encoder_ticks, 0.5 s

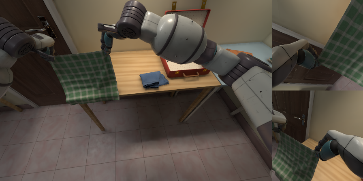R joints 94 32 -64 114 45 -69 65, 725 94 257, 6 37 -93, 95 27 17, 0, tips 20 51 153, 31 64 155, 4 57 153. L joints 64 57 -28 123 27 -87 21, 721 386 239, 22 44 -87, -97 16 -16, 0, tips 20 -53 153, 31 -65 156, 5 -59 152. Torso joints 434. Base. Head -6 54. Camera 210 -8 598, 59 -6 -81, -10 -99 0
3118,2408,1315,3343,2559,1260,2790,0,20,51,153,31,64,155,4,57,153,2775,2697,1726,3448,2351,1060,2291,0,20,-53,153,31,-65,156,5,-59,152,434,0,0,2048,1980,2662

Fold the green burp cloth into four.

3099,2401,1307,3302,2543,1298,2767,0,26,86,137,28,37,142,7,49,148,2766,2678,1707,3408,2319,1099,2289,0,26,-88,136,28,-37,142,7,-52,149,435,0,0,2048,1980,2662
